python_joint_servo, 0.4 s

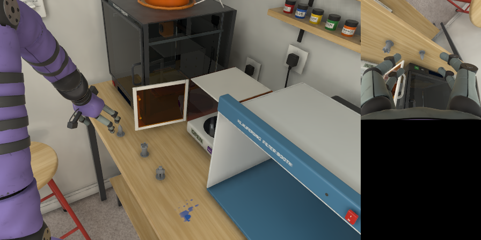R joints -23 21 -8 121 -31 16 -38, 557 100 142, 44 -6 -89, 14 99 0, 80, tips 18 -48 146, 18 47 147, -18 47 147, -18 -47 147. Torso joints 541. Camera -126 -309 742, 78 16 -61, 24 -97 5
arm.servo_j([-0.405, 0.370, -0.133, 2.105, -0.533, 0.281, -0.659])
arm.gripper.move(0.080)
arm.move_thumb(0.018, -0.048, 0.146)
arm.move_index(0.018, 0.047, 0.147)
arm.move_middle(-0.018, 0.047, 0.147)
arm.move_ring(-0.018, -0.047, 0.147)
torso.move(0.541)

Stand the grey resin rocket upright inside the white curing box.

arm.servo_j([-0.691, 0.633, -0.508, 2.060, -0.651, -0.035, -0.410])
arm.gripper.move(0.056)
arm.move_thumb(0.018, -0.038, 0.147)
arm.move_index(0.018, 0.035, 0.147)
arm.move_middle(-0.018, 0.035, 0.147)
arm.move_ring(-0.018, -0.035, 0.147)
